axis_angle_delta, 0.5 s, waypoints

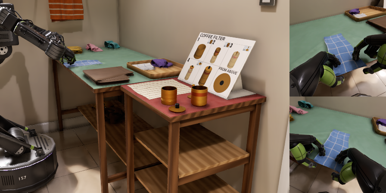R 401 15 813, -13 46 -88, 99 0 -14, 38, tips 15 20 124, 24 73 125, 6 73 125, -10 40 66, -21 39 60. L 408 100 802, -11 -46 -88, -99 0 13, 38, tips 15 -20 125, 24 -73 125, 6 -73 125, -10 -40 66, -21 -39 59. Base. Camera -53 -2078 1243, 43 85 -31, 89 -46 -1

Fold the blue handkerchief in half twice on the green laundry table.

right position: -0.6 0.1 -1.6; rotation: 0.01 -1.00 0.00 9.1; gripper: 3.8; thumb: 0.0 0.0 0.0; middle: 0.0 0.1 0.0; ring: 0.0 0.0 0.0; little: 0.0 -0.1 0.0
left position: -0.9 0.0 -0.8; rotation: 0.08 -1.00 0.04 8.8; gripper: 4.1; thumb: 0.0 0.0 0.0; middle: -0.1 -0.7 0.2; ring: 0.0 0.0 0.1; little: 0.0 0.1 0.0
base: 0.0 0.0 0.0
